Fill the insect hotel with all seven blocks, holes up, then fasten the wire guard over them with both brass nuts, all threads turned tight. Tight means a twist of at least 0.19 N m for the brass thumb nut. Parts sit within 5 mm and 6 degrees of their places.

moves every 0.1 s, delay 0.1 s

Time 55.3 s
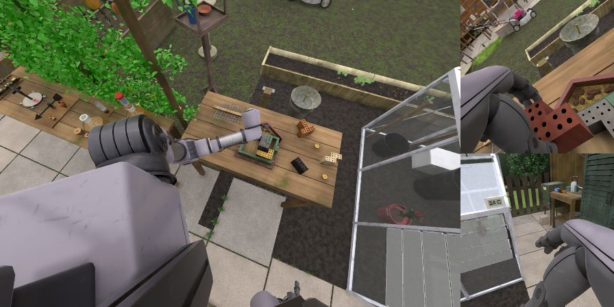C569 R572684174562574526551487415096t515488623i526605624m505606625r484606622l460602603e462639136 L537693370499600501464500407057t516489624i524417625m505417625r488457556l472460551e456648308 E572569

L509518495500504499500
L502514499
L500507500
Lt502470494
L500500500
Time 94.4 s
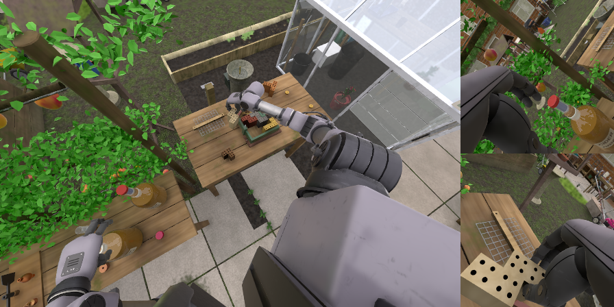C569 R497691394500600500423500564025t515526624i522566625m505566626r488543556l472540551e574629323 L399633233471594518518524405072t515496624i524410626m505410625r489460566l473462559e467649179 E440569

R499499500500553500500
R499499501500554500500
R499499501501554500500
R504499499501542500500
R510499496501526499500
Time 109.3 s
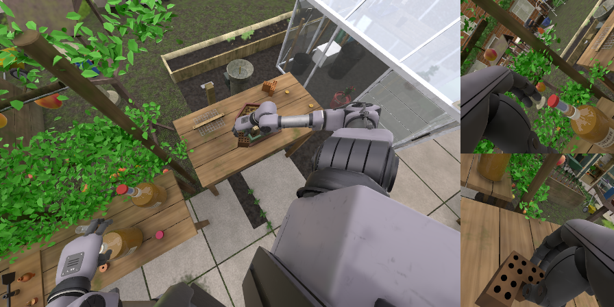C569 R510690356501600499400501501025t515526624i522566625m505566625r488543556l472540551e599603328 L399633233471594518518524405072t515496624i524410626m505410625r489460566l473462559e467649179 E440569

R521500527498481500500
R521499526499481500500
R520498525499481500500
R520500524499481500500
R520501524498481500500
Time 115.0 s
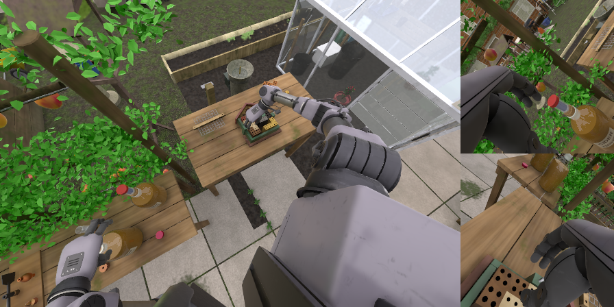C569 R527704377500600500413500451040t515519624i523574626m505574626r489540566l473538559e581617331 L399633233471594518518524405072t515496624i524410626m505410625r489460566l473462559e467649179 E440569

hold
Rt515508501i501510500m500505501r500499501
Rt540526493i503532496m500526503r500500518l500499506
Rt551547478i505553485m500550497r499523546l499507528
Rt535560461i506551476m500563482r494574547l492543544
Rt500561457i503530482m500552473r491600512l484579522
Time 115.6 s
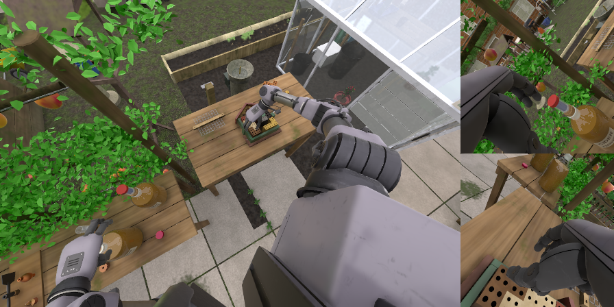C569 R527704377500600500413500451046t555543618i526607622m505602629r489541589l473537570e581617332 L399633233471594518518524405072t515496624i524410626m505410625r489460566l473462559e467649179 E440569

Ri502513489r493578485l485570500
Rt491514490i501507493m500507494r497527487
Rt496500502i499494506m500491508r500503498l498510492
Rt497486509i496463524m500452523r503474515l501498501
Rt488473512i493431527m500410504r506432511l508462513
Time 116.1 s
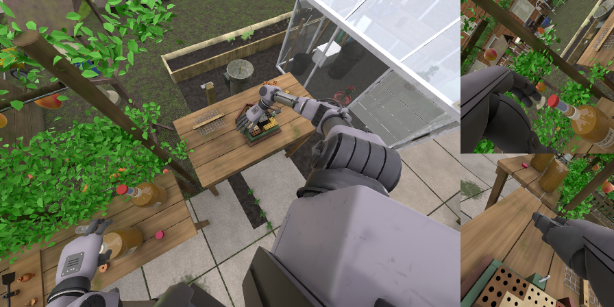C569 R527704377500600500413500451029t560600577i530638602m505649607r481637605l457616591e581617332 L399633233471594518518524405072t515496624i524410626m505410625r489460566l473462559e467649179 E440569

Rt476461507i492422514m500409465r508409476l515428495
Rt468457497i495448501m500445451r505433450l514431470
Rt474469493i498477497m500483467l507462460
Rt486483494r500496481
Rt491494496i500499500m500499495r500499493
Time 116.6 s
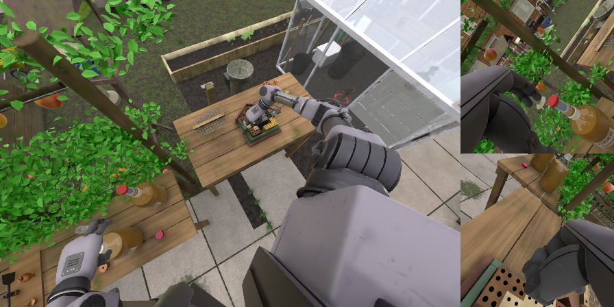C569 R527704377500600500413500451000t529547586i521548625m505544578r489540571l473537567e581617332 L399633233471594518518524405072t515496624i524410626m505410625r489460566l473462559e467649179 E440569

R501500501501501500500t497499498i500497499r500500496l500500495
R504501507501506500500t499499498
R508501513500512500500
R510501517500516500500
R511501518500518500500
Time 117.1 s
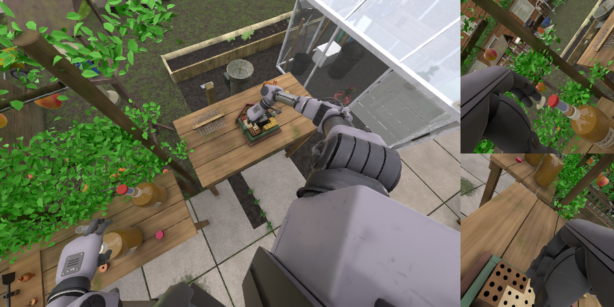C569 R529704381500600500408500462000t522544580i520548625m505543574r489540566l473537560e583615332 L399633233471594518518524405072t515496624i524410626m505410625r489460566l473462559e467649179 E440569

R511502518500519501500
R512502519500519500500
R511501519501518500500
R510502518501518500500
R509508515500515500500
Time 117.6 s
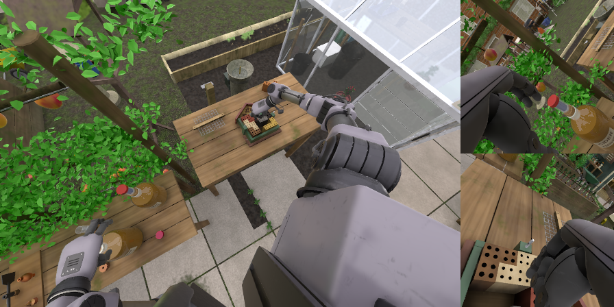C569 R535705390500600500400500492000t522544580i520548625m505543574r489540566l473537560e584613333 L399633233471594518518524405072t515496624i524410626m505410625r489460566l473462559e467649179 E440569

R507514511500511500500
R503521506501506500500
R502525503
R500522500
R499517500500500500500
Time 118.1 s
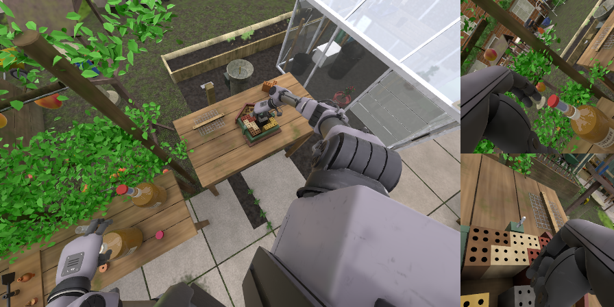C569 R538713395500600500400500509000t522544580i520548625m505543574r489540566l473537560e578619332 L399633233471594518518524405072t515496624i524410626m505410625r489460566l473462559e467649179 E440569

R500510501
R500506502
R501503503
R501501503
R502500503
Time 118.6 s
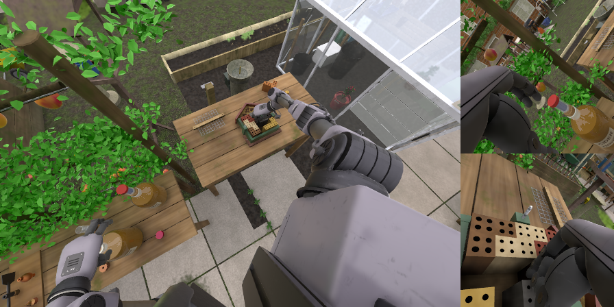C569 R538719396500600500400500509000t522544580i520548625m505543574r489540566l473537560e568622333 L399633233471594518518524405072t515496624i524410626m505410625r489460566l473462559e467649179 E440569

R501500503
R501500503
R501500503
hold
Ri500499500
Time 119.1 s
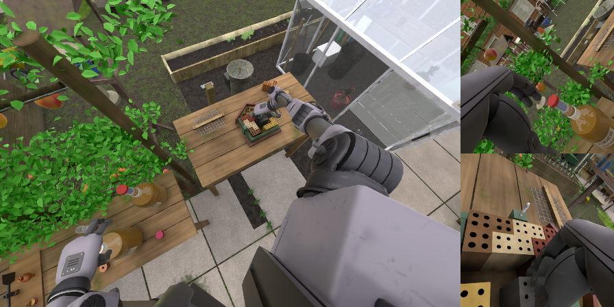C569 R538719397500600500400500509000t522544580i520548625m505543574r489540566l473537560e565621335 L399633233471594518518524405072t515496624i524410626m505410625r489460566l473462559e467649179 E440569

R499500498
R499499496
R500495496
R500488497
R499478499
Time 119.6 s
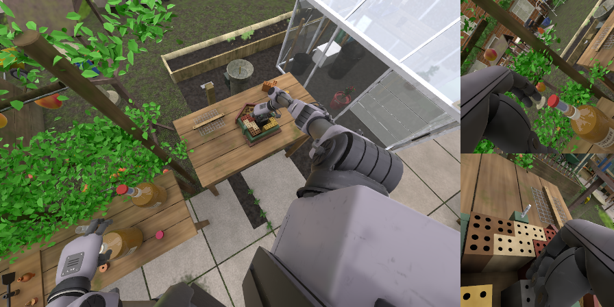C569 R538718396500600500400500509000t522544580i520546624m505543574r489540566l473537560e573621332 L399633233471594518518524405072t515496624i524410626m505410625r489460566l473462559e467649179 E440569

R500470499
R500465500
R500467499
R499479499
hold
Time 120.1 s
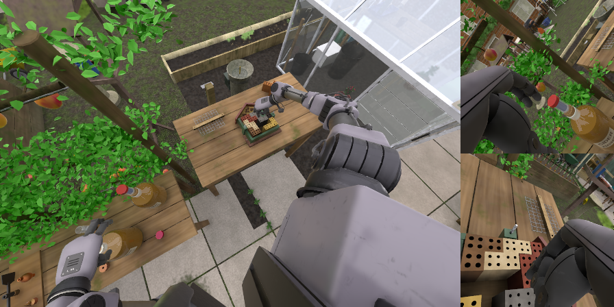C569 R538703396500600501400500509000t522544580i520546624m505543574r489540566l473537560e587609334 L399633233471594518518524405072t515496624i524410626m505410625r489460566l473462559e467649179 E440569

hold
hold
R501510499
R501521497
R501528494
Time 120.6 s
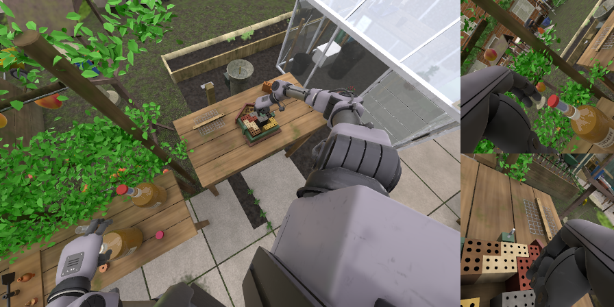C569 R538704395500600500400500509000t522544580i520546624m505543574r489540566l473537560e586611333 L399633233471594518518524405072t515496624i524410626m505410625r489460566l473462559e467649179 E440569

R501529495500500500500
R501524496
R501518497
R502513499500500500500
R502511500
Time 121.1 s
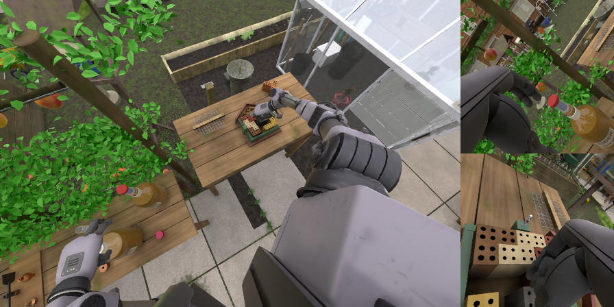C569 R539716393500600500400500509000t522544580i520546624m505543574r489540566l473537560e577620331 L399633233471594518518524405072t515496624i524410626m505410625r489460566l473462559e467649179 E440569

R502506501
R502502502
R503500502
hold
R502500500
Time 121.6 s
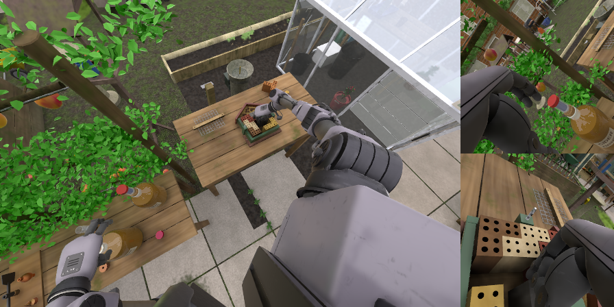C569 R540718394499600500400499509000t522544580i520546624m505543574r489540566l473537560e574621331 L399633233471594518518524405072t515496624i524410626m505410625r489460566l473462559e467649179 E440569

hold
R500499495
R499499489
R502500483
R504499481
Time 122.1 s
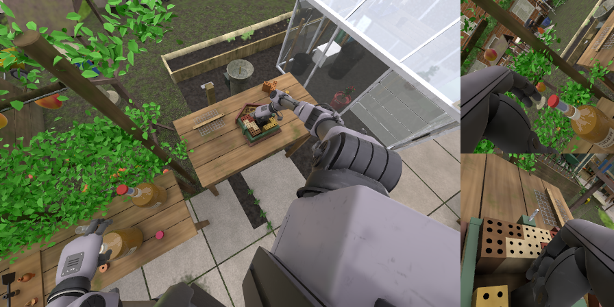C569 R540718391500600500400500509000t522544580i520546624m505543574r489540566l473537560e581620329 L399633233471594518518524405072t515496624i524410626m505410625r489460566l473462559e467649179 E440569

R506499481
R506499481
R504500485
R502500490
R499500495
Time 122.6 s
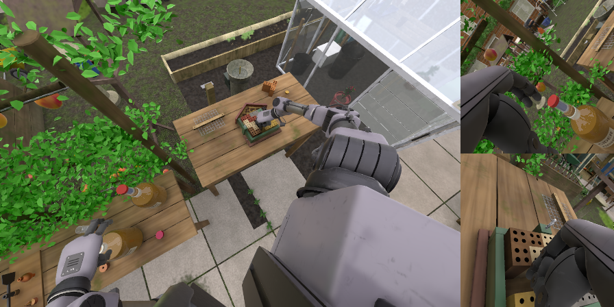C569 R543718382500600500400500509000t522544580i520546624m505543574r489540566l473537560e590616326 L399633233471594518518524405072t515496624i524410626m505410625r489460566l473462559e467649179 E440569

R498500498
hold
hold
R502499501
R503497502
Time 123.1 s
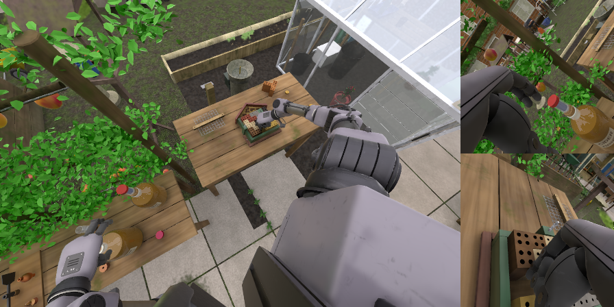C569 R542718381500600500400500509000t522544580i520546624m505543574r489540566l473537560e591616326 L399633233471594518518524405072t515496624i524410626m505410625r489460566l473462559e467649179 E440569

R504491502
R503485502
R502477501
R501471500
R501470500
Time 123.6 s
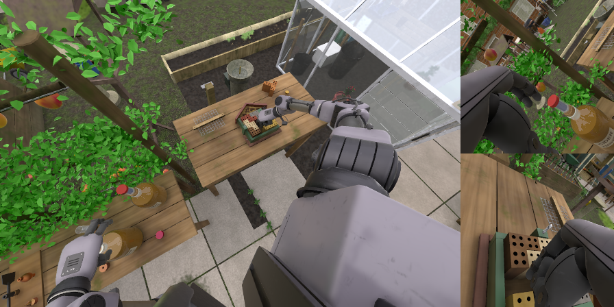C569 R543712381500600500400500509000t522544580i520546624m505543574r489540566l473537560e594608329 L399633233471594518518524405072t515496624i524410626m505410625r489460566l473462559e467649179 E440569

R500473500
R499484500
hold
hold
hold
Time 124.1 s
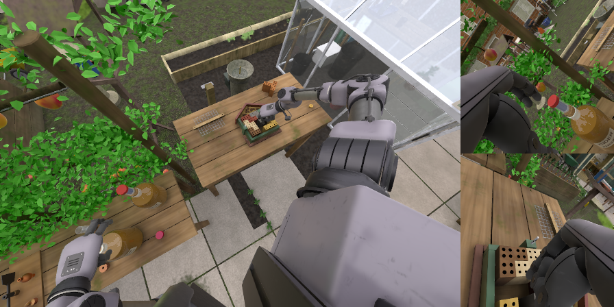C569 R543701381500600500400500509000t522544580i520546624m505543574r489540566l473537560e596593336 L399633233471594518518524405072t515496624i524410626m505410625r489460566l473462559e467649179 E440569

hold
B501495499
B504488498
B507479498
B510471497
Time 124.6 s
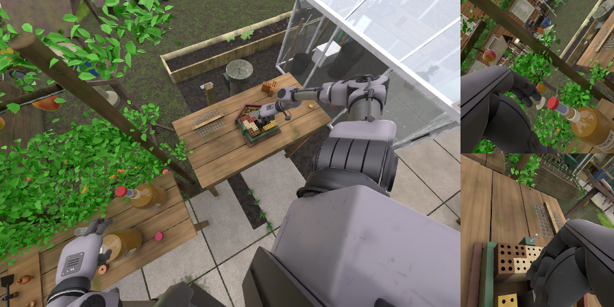C569 R551703383500600500400500510000t522544580i520546624m505543574r489540566l473537560e604594337 L406634235471594518517524404072t515496624i524410626m505410625r489460566l473462559e474650181 E440569

B512463496
B514456494
B516449494
B518444493
B520439493
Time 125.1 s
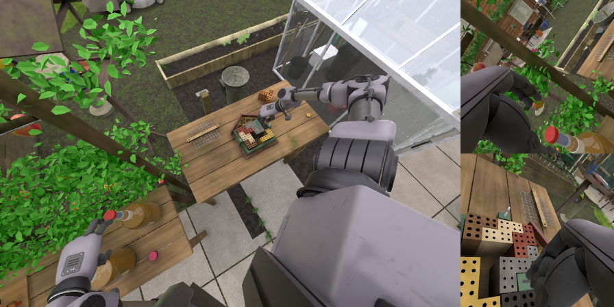C569 R556703386500600500401500511000t522544580i520546624m505543574r489540566l473537560e609595340 L409634240471594519517524404072t515496624i524410626m505410625r489460566l473462559e477650185 E440569

B521436492
B522433492
B522432491
B522431491
B522433492
